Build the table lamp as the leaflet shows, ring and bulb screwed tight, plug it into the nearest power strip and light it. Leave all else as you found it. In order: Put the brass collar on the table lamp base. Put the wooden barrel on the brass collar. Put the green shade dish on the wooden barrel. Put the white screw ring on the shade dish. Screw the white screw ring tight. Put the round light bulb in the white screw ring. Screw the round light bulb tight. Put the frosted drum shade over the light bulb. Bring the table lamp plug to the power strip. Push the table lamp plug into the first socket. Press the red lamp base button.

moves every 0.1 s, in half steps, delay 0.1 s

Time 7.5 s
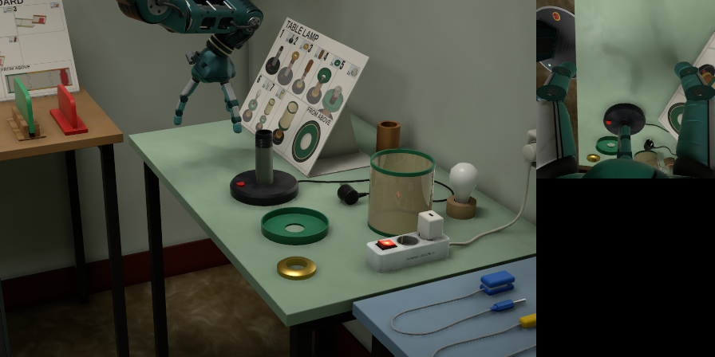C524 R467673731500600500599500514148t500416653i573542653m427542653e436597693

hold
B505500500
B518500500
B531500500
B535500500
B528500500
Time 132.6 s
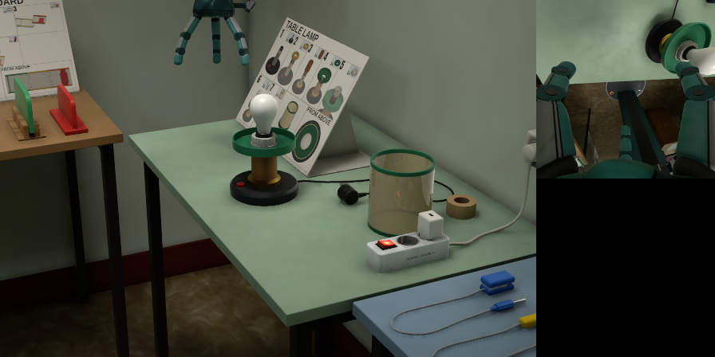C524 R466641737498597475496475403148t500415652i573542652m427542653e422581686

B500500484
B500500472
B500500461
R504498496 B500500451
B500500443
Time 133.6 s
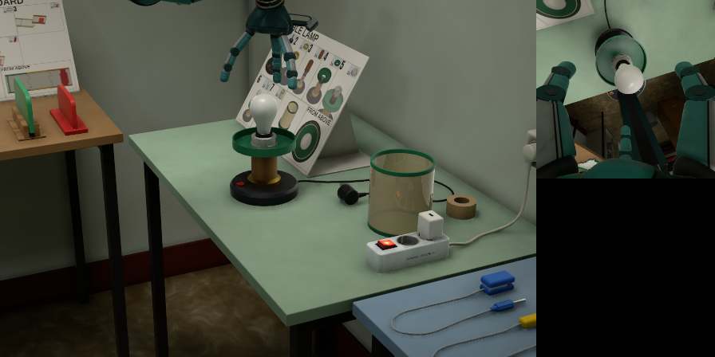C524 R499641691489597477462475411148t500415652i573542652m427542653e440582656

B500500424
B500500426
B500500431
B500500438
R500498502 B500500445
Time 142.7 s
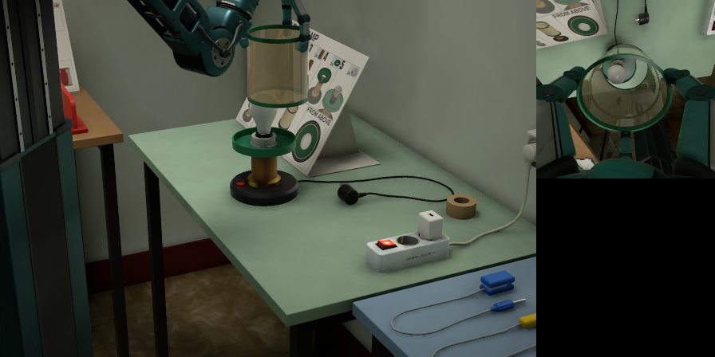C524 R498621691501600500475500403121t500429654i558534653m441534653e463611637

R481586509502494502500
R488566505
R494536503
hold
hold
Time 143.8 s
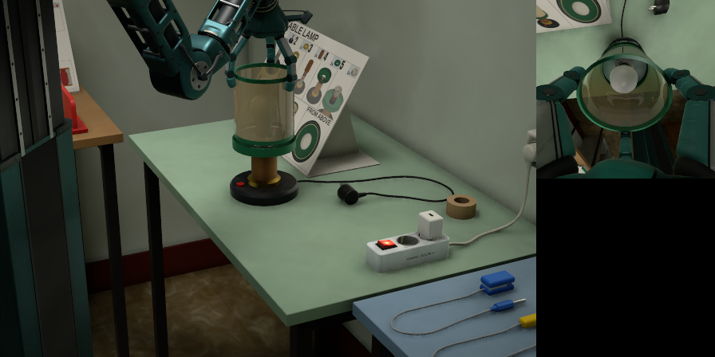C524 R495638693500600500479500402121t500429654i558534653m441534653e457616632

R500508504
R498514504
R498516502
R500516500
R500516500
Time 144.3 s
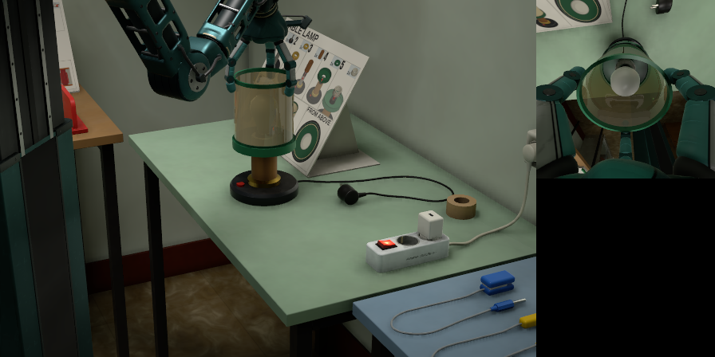C524 R494642694499600500479500402121t500429654i558534653m441534653e456617631

R500512500
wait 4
R500498498
hold
hold
hold
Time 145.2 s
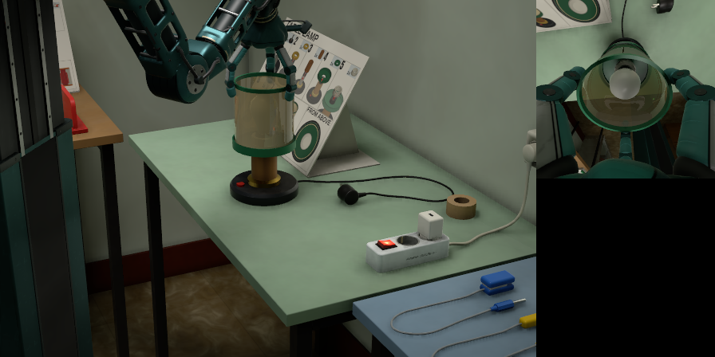C524 R494644694500600500479500402122t500429654i558534653m441534653e456618630

Rt500503501i494496501m506496501
Rt500501500i499500500m501500500
R500496500t500499500i501500500m499500500
R500492498t500498500i501501500m499501500
R500478498t500497500i502501500m498501500
R500464500t500497500i502501500m498501500
R500458500t500494499i507504500m494504500
R500460500t500496499
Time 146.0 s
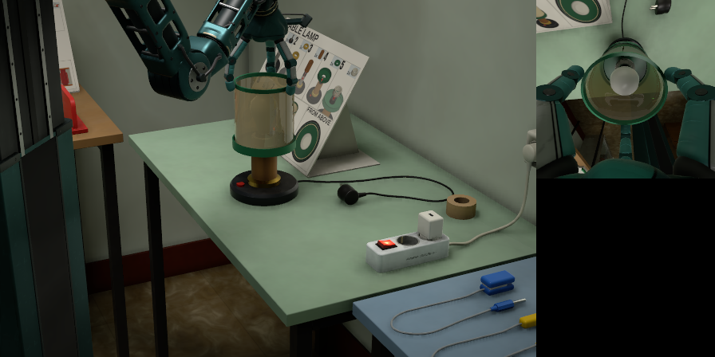C524 R494638694500600501479500402128t500425654i561535653m438536653e458616633

R500476500
Ri502501500
hold
hold
R525492490502508502500t500505500i499499500m502499500
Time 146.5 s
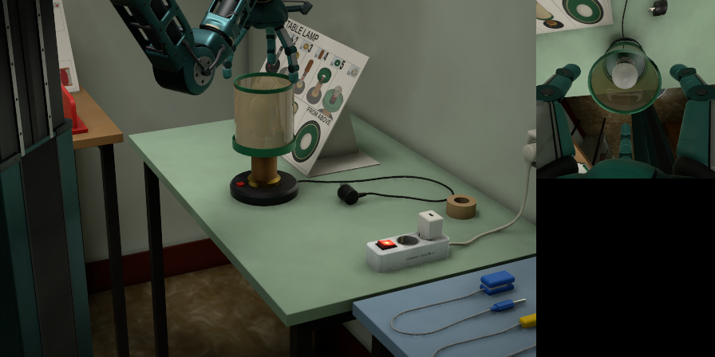C524 R494634694500600500479500402140t500421653i567539653m433539653e459615634

R554486478506516504500t500510500i494496500m507496500
R579490468507522507500t500512500i491495500m510494500
R595500462509528507500t500509500i491495500m510494500
R602512460511528507500t500506500i491495500m510494500
R596524460509526507500t500504500i491495500m510494500
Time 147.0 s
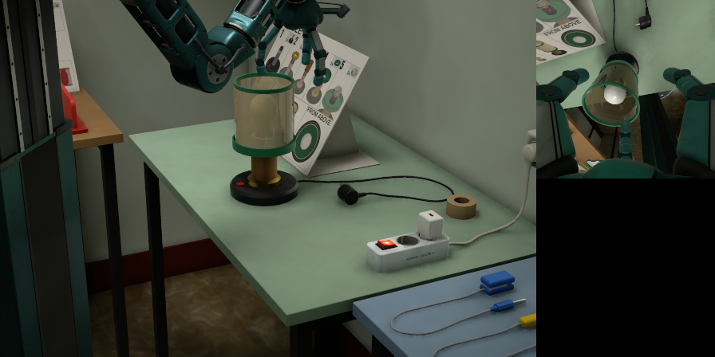C524 R513632687495600507461505408116t500434653i558534653m443533653e467613631

R579548466508522505500t500504500i491495500m510494500
R562576475508516503500t500506500i491495500m510494500
R550594480506512500500t500508500i491495500m510494500
R541598483504510500500t500508500i490495500m510494500
R537600485504510500500t500508500i490494500m509495500
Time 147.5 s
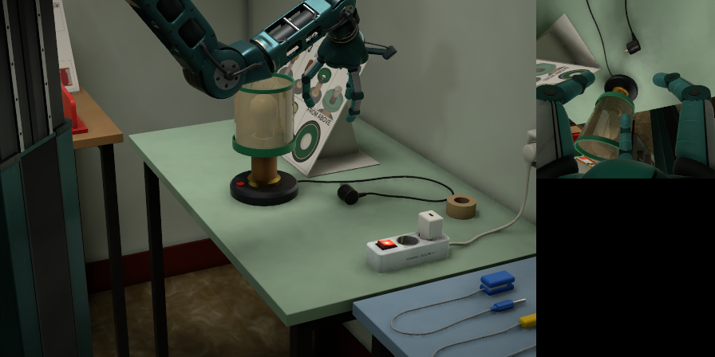C524 R533653679492598515445508417085t500444653i544525653m460523653e473613622

R537598485506510500500t500508500i491495500m504497500
R531586486504508500500t500510500i495497500m504498500
R525566490502506498500t500511500i496498500
R512536495t500503500i494497499m506496499
Rt500501500i498499500m501500500
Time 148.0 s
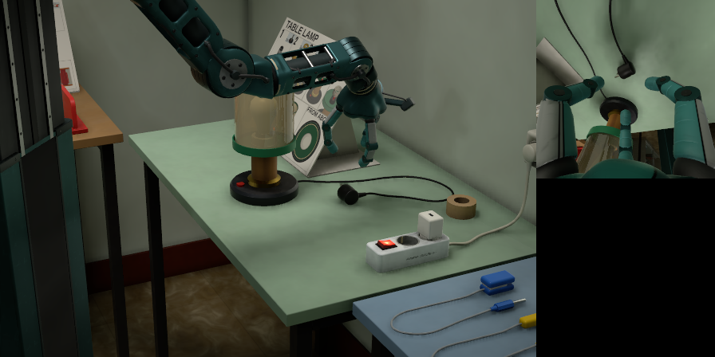C524 R541673676492598519439510421064t500458653i534520653m466519653e476611621

Rt500502499i499499499m501499499
Rt500504500i502501500m498501500
R500500500
hold
R500504500
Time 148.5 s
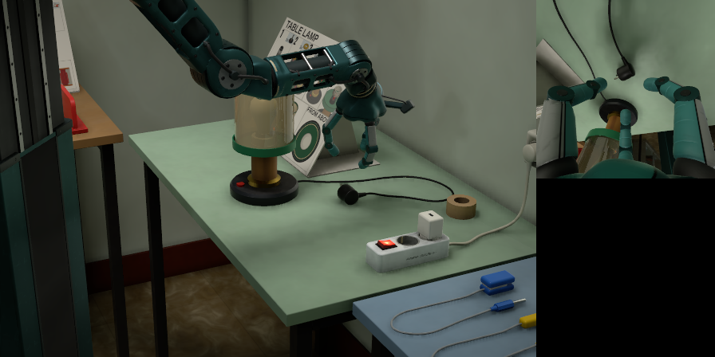C524 R541673676492598519440510421062t500461653i534520653m466519652e476612621

R500518500e500518500
R500534500e500536500
R500546500e500544500
R500550500e502542500
R500548500e502540500
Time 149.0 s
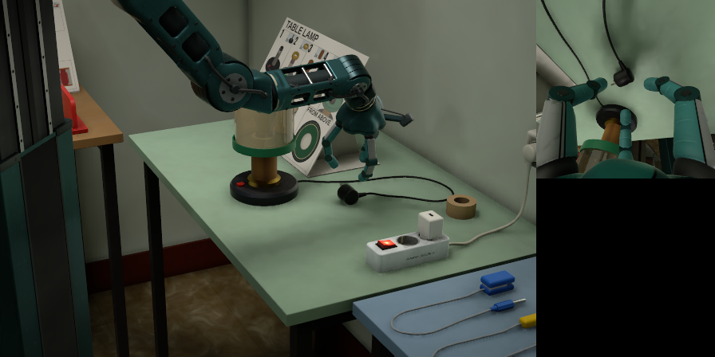C524 R541683676492598519440510421062t500461653i534520653m466519652e476620621

R500538500e500540500
R500520500e498538498
hold
hold
R500500500
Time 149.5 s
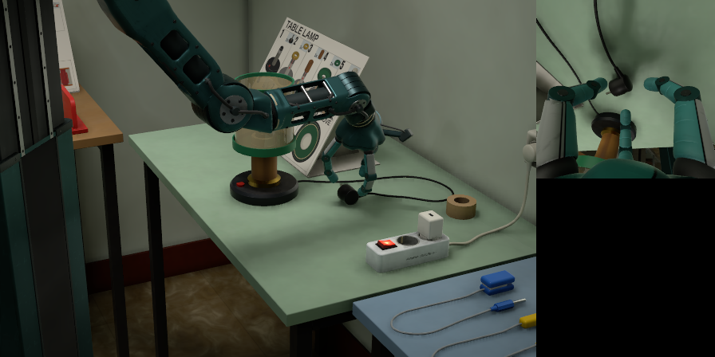C524 R541688676493598519440511421062t500461653i534520653m466519652e476627621

hold
hold
R500520504500500502500t500505500i496497500m504498500
R499538508500498504500
R499540508t500506500i495497500m504498500
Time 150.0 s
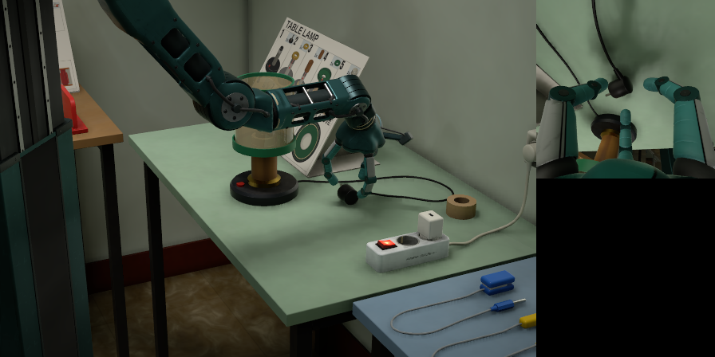C524 R540692677491598518440509421056t500464653i532518653m469518652e478625622

R499534508500498502500t500506500i495497500m504498500
R498526506t500506500i496497500m504498500
R498516502t500506500i495497500m504498500
R498510500t500506500i495497500m504498500
Rt500506500i495497500m504498500
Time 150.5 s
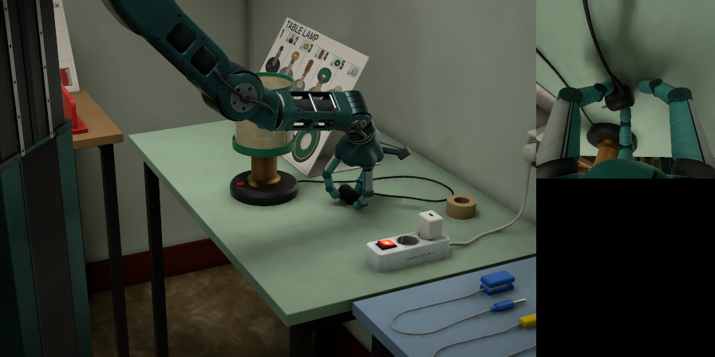C524 R540698678489598518441509420041t500473653i525514653m474515652e480623624

Rt500500499i495497500m499500500
Rt500499499i495497500
Ri495497500
Ri495497500
Ri495497500
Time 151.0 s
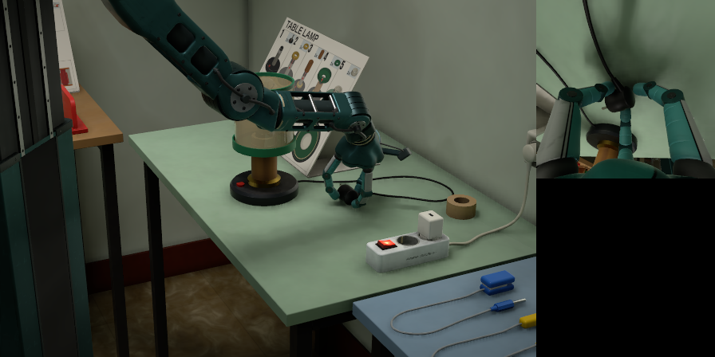C524 R540698678490598518441509420037t500472652i518510653m473516652e480623624

Ri495497500
Ri495497500
Ri499499499
Rt500503499i495497497m505497498
Rt500505498i494497496m507496498
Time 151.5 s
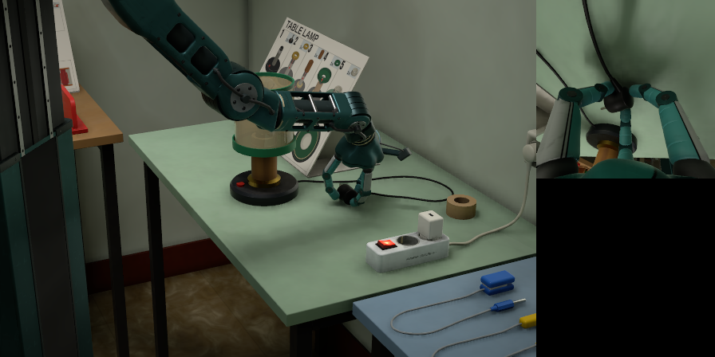C524 R540698678490598518441509420033t500472652i513508652m473516652e480623624

Rm507496498
Rt500506498i493496497m507496498
R500496498500498500500t500507498i492495496m509495497
R503476490492490495500
R508456477485482491500
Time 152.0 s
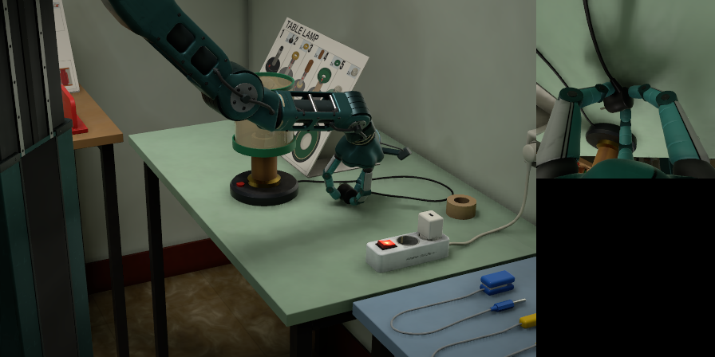C524 R540696677490598516443508418030t500474652i512507652m474515652e480623623

R511452461475470484500t500508497i491495495m510494496
R514462447466458477500t500509497i490494494m511493496
R517470443464454473500t500510496i489493493m513493495
R515476443466454469500
R515478441469454465500
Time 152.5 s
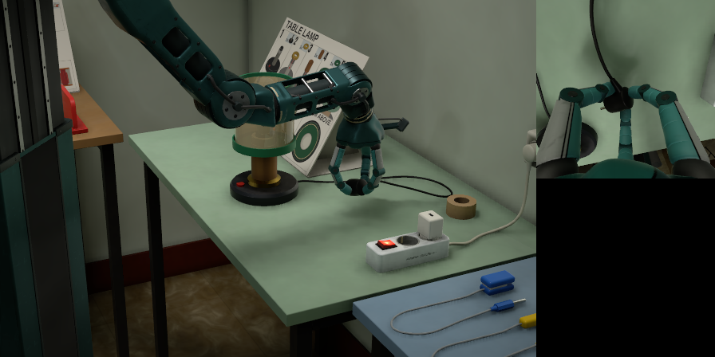C524 R544687664509599490473493404029t500474652i511507651m475515652e477626622

R515478439473456464500
R515478439475456462500
R513480437477456460500
R513480437483454459500
R515480437487454457500
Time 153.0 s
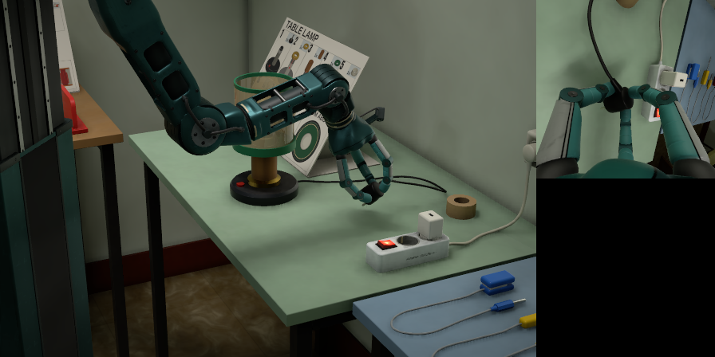C524 R550680645555582483512472405029t500474652i511507651m475515652e461637611

R517480435490456455500
R517482435494456453500i490494494
R517484435498454454500
R517486435502454454500
R519498435506456454500
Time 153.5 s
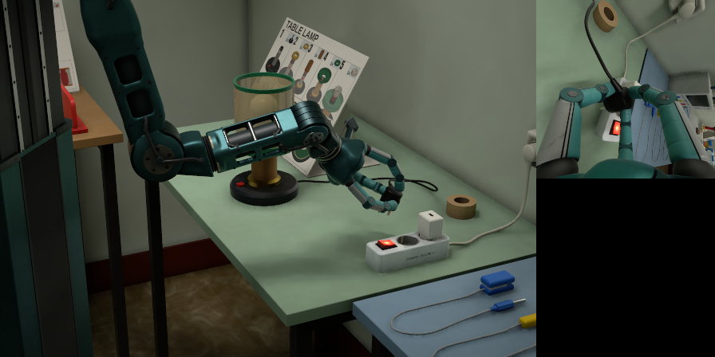C524 R555674628586550511535458416029t500474652i511507651m475515652e447642599

R519514437508456454500
R517528445509462461500
R513534459508472471500
R508522479505486484500
hold
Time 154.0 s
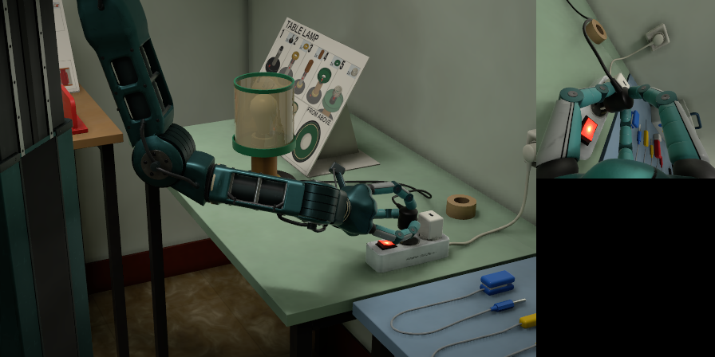C524 R559680616589521540545452424029t500474652i511507651m475515652e454640593

hold
R498498502498500500500
hold
R502504500
R502516504496502504500
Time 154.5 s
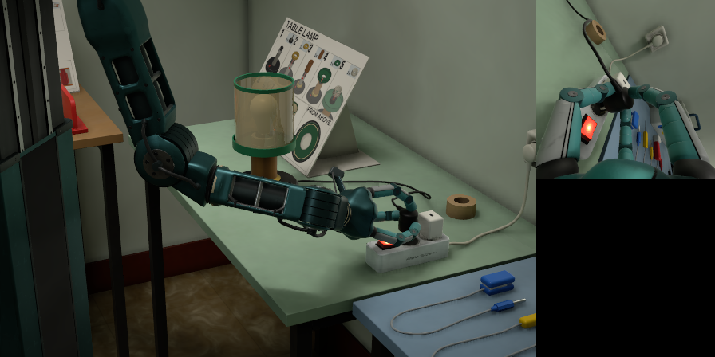C524 R559680616589521540545452425029t500474652i511507651m475515652e454640593

R502524506494504505500
R500524506496504504500i491494495
R500518502
R500514500
R500512498
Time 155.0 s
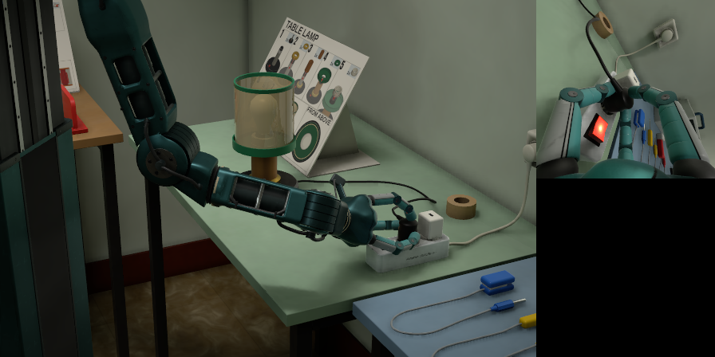C524 R559686617590524537544450425029t500474652i511507651m475515652e455640593

R500512500
R498512500
hold
hold
hold
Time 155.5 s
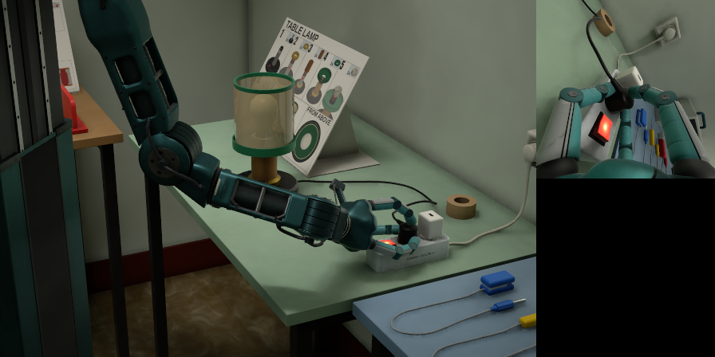C524 R559687617590524537544450425029t500474651i512507651m475515652e455640593

R500502500t500507497i493495496m510494496
R500500500500498500500t500502499i497498499m503498499
R500498500t500499500i501500500m499500500
R498498500500500500500t500499500i501501500m499501500
R484496495t500499500i502501500m498501500
R473494488t500498500i502501500m498501500
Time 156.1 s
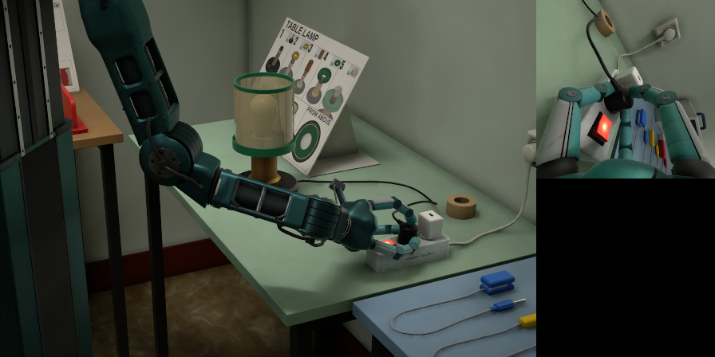C524 R559687617590524538545450426033t500472652i513507652m473516652e454640593

R471486488t500496500i504502500m497502500
R479480490t500497500i508505500m498501500
R488486495i512507500m500500501
Ri510506501m502499501
R502498500t500500501i507504501m502499500
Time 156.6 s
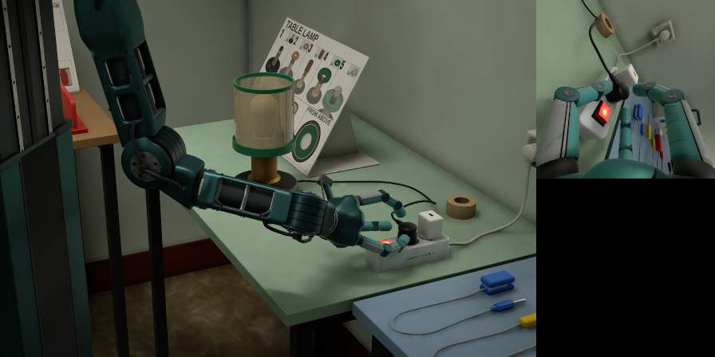C524 R553684615589524538545450426044t500469652i522513652m471517652e448642594

hold
Rt500501500i498499500m503498499
R502496500498500506500t500505500i496498500m504498500
R502492500495500514500t500505500m504498500
R504490502495500516500t500505500i496498500m504498500
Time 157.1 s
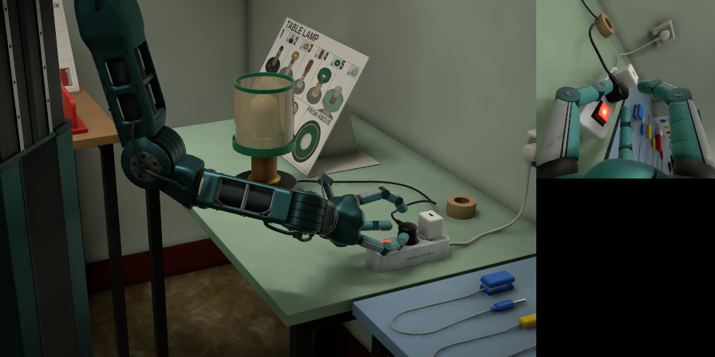C524 R554683615589527537546451426040t500472652i524514652m475515652e448642594

R504490500495500516500t500505500i496498500m504498500
R504490500495498516500t500505500i496498500m504498500
R504490500493498515500t500505500i496498500m504498500
R504490500493500515500t500505500i496498500m504498500
R504490500495500514500t500505500i496497500m504498500
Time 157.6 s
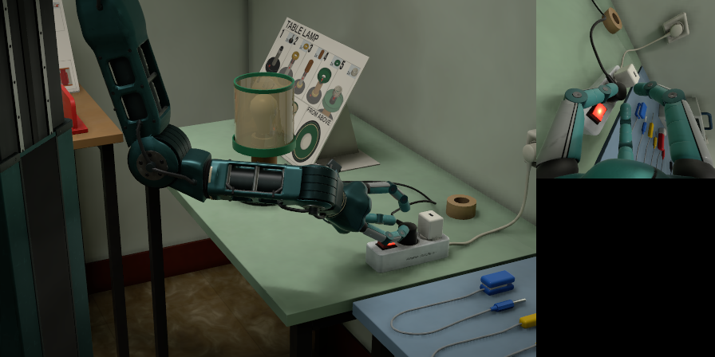C524 R555681615583542536554454430027t500479652i519511652m480511652e452641594

R504490502495500514500t500505500i496497500m504498500
R502492502495500516500t500505500i496497500m504498500
R506490502495498516500t500505500i495497500m504498500
R510492503495498514500t500505500i495497500m504498500
R514498505495500510500t500505500i495497500m504498500
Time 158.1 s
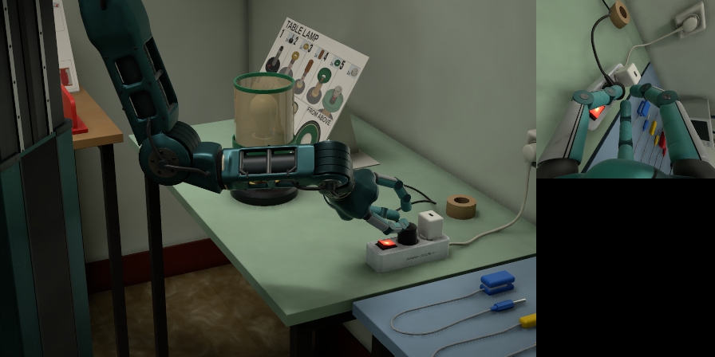C524 R556679615576555534560458432013t500487652i513507653m486508652e458639593

R516504505498500506500t500505500i495497500m504498500
R515506507t500505500i495497500m504498500
R513510507t500505500i495497500m504497500
R508516503m504497500
R502520500i496498499m505497500
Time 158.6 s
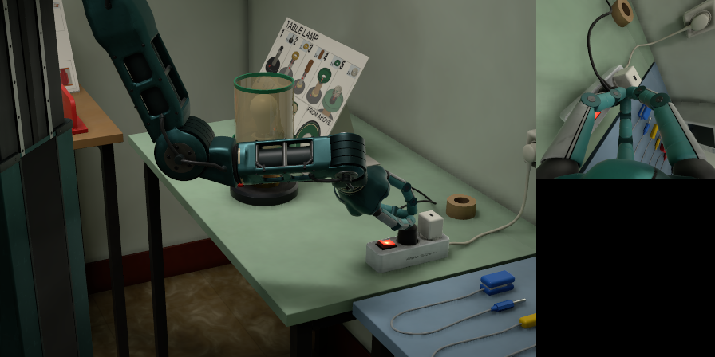C524 R559681617574558533562459433001t500493653i507504654m491505653e462638594

R498522500m503498499
R496526500t500506497i492495495m505497497
R494532500i491495495m506497496
R494532498t500507497i491495495
R490540497i491495495
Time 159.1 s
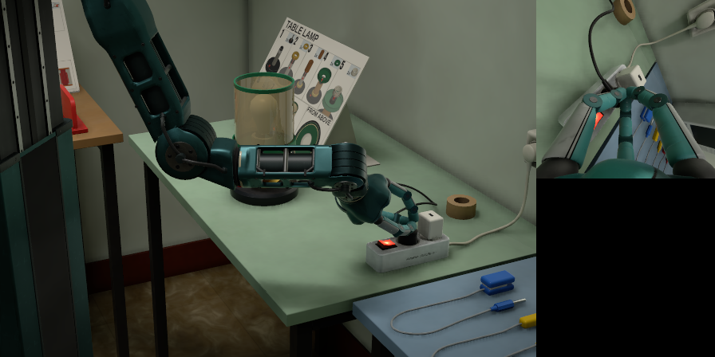C524 R560684617576556533561458433000t500494653i507504654m493504652e462637593

R490546497
R488546497
hold
hold
R496518498500502506500
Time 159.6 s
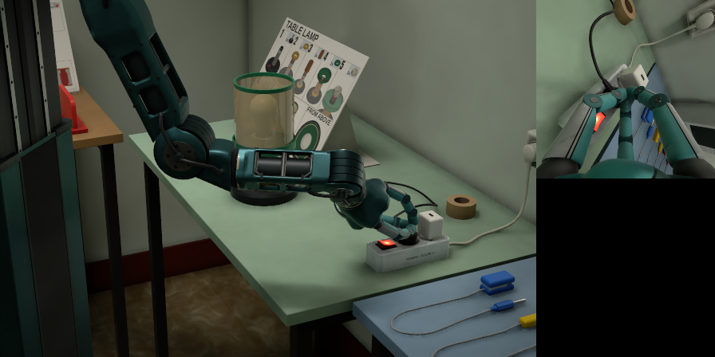C524 R560685617577555534560457433000t500495653i507504654m493504652e462637593

R498500500500502500500
R484478501496504500500
R462460503492512501500
R427462510488522503500
R398474518482530505500
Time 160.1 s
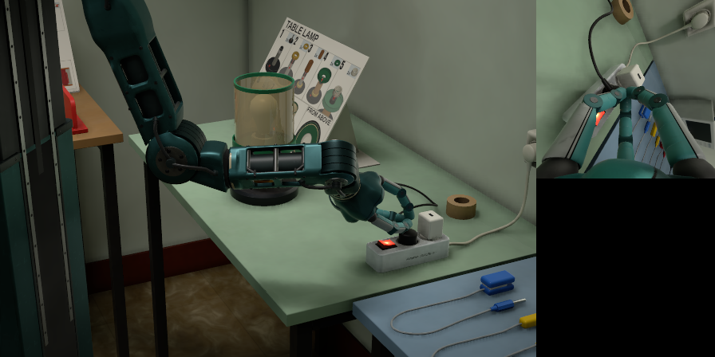C524 R554680617578556526556455431000t500494654i507504654m493504652e450642596

R388482523479534506500
R389486527479532508500
R393490533479530508500
R394492540477528508500t500505497i492496496m505497498
R398490548477520508500
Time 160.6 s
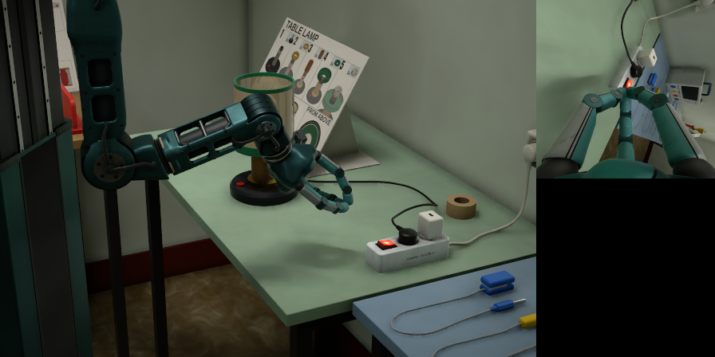C524 R524676624577564491538443427000t500494654i507504654m493504652e424643595

R401490554477510508500i493496496m504497497
R407490563477496510500t500505497
R412492569477480510500
R420492570477462506500
R428492570478448504500
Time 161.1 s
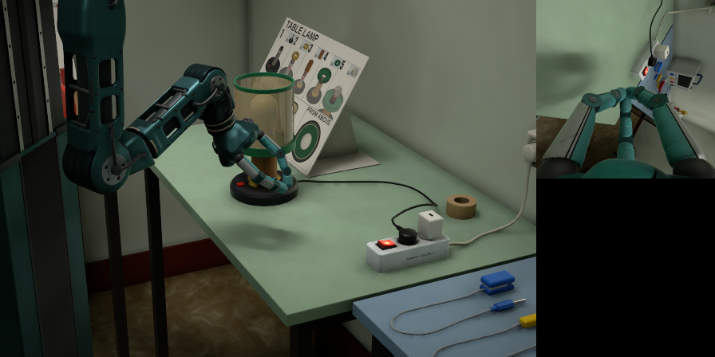C524 R498673640573565479544431443000t500493653i507504654m492504652e426643591

R436494573478442502500t500504497i494496496
R442494577478440500500
R445494584478438496500
R448496590481438492500t500504498m504498498
R452498596481442490500i494497497
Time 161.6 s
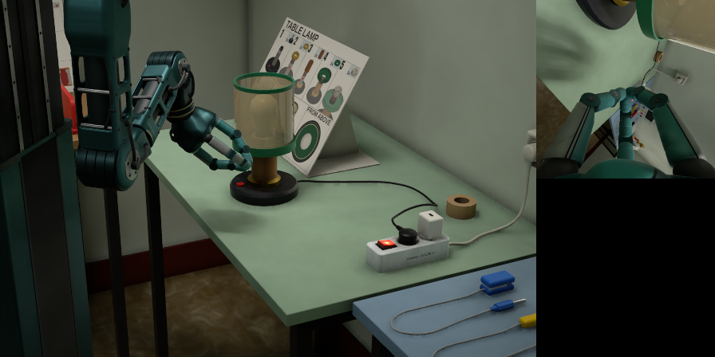C524 R481670661579561508561422489000t500493652i507504653m493504652e430644596

R458504597483446489500
R469536582487456489500i495497497
R479570558493470493500
R490576529496484498500
R497566510500494500500t500504498
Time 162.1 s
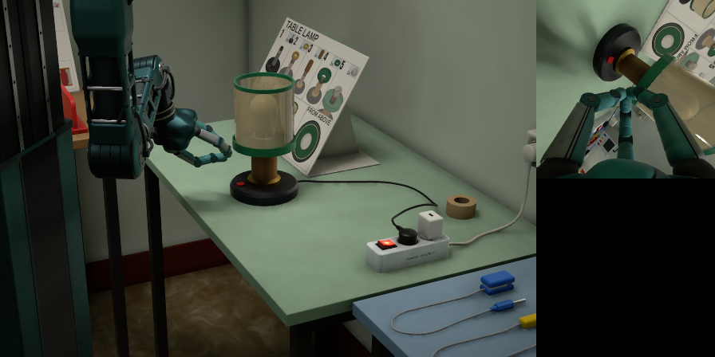C524 R472679683577556532551417522000t500493652i507504653m493504652e431643604

R500540500
hold
R500502498
hold
R502502500t500503498i495497497
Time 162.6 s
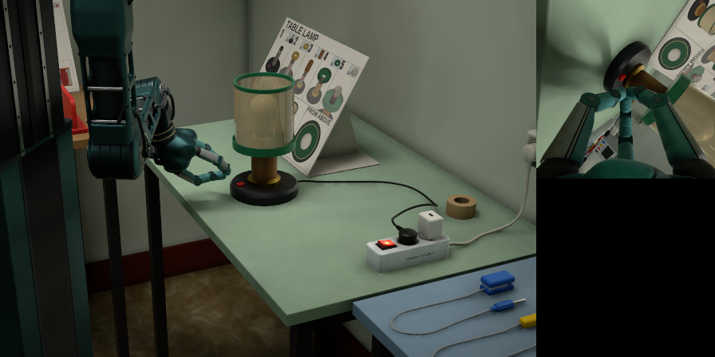C524 R472686684576556533551417522000t500493652i507504653m493504652e431643603

R517506509
R535512519
R542516524500502500500
R538516523
R525516514
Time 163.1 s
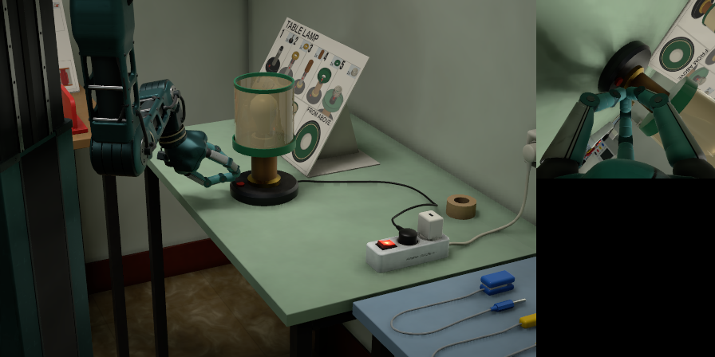C524 R479689688576556533551417522000t500493652i507504653m493504652e433643609

R512514505
R502512500
R500512500
Ri496497497
R500502498
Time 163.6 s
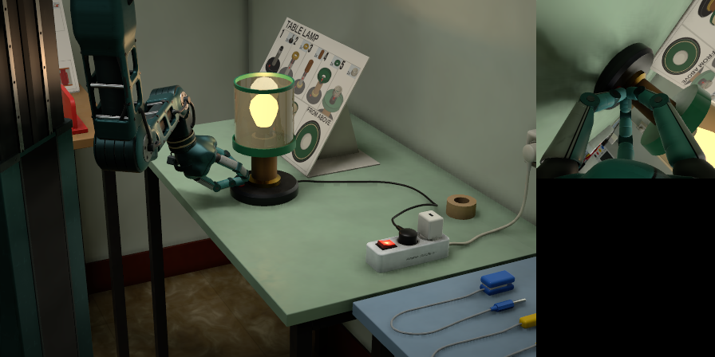C524 R482693689576556533551417522000t500494652i507504653m493504652e433643610

R496490498
R488476495
R473476488
R461482483
R459486483
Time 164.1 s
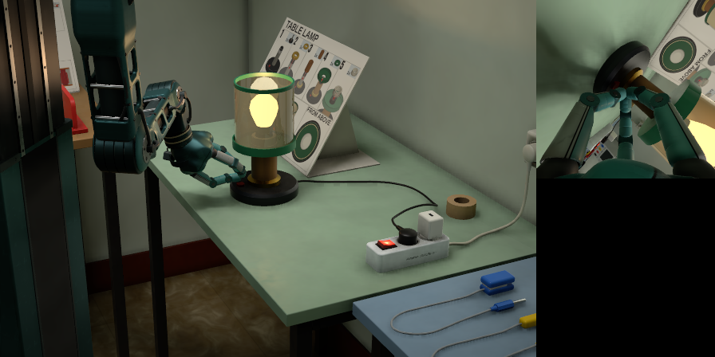C524 R477689687576556533552417522000t500493652i507504653m493504652e432643606

R465488485t500502498
R481494490
hold
hold
R500474500t500502499i497498498
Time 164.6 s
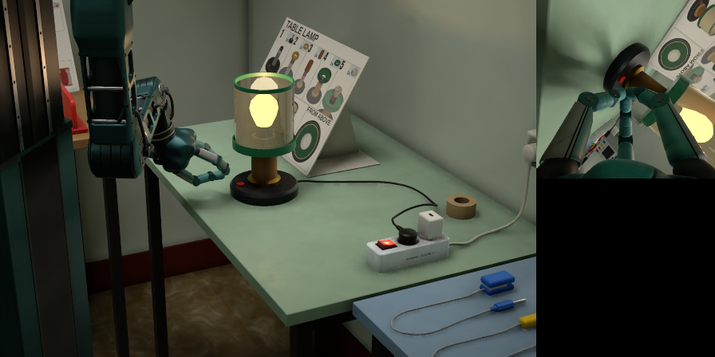C524 R471687685576556533551417522000t500492651i507504653m493504652e431643604

R494446500t500489503i508505502m493504502
R481430492500498500500t500465503i531518503m472516503
R463430483500494500500t500456501i544525500m460523501
R438454473500490500500t500461498i538522498m464521499
R417484463498486500500t500477498i522513497
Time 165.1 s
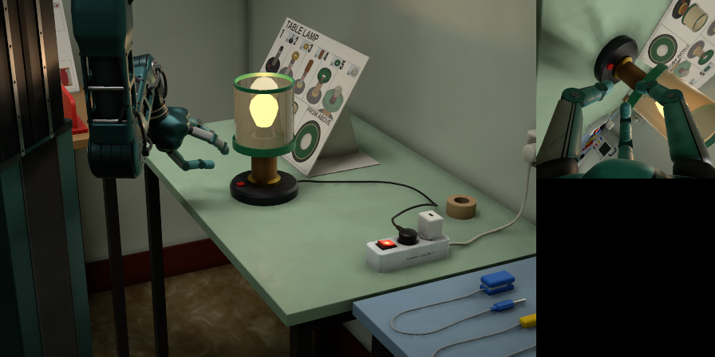C524 R465672682575556535551417523070t500455654i538522655m465520655e431643602

R409500458498482500500t500490499i508505498
R413504459500478500500
R440506471500478500500
R469504483500478500500t500501500i499500500
R489502493500486500500
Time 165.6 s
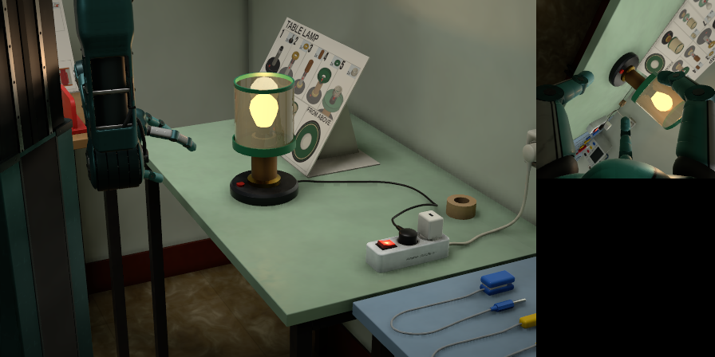C524 R445671673567556548546417533102t500440653i552530653m450529653e433643590

hold
Rt500501500i499499500
hold
hold
hold
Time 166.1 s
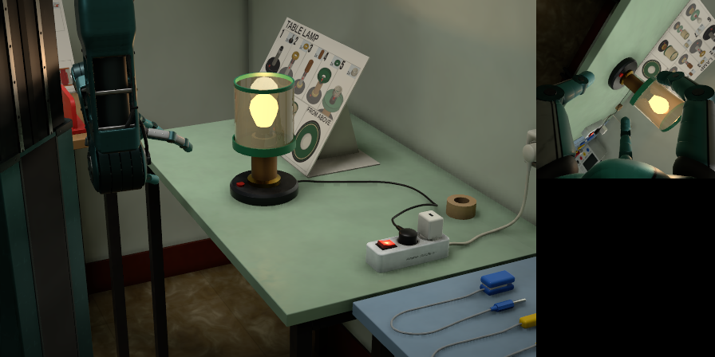C524 R444671673565556551544417535100t500441653i551529653m450529653e433643589

hold
hold
hold
hold
hold
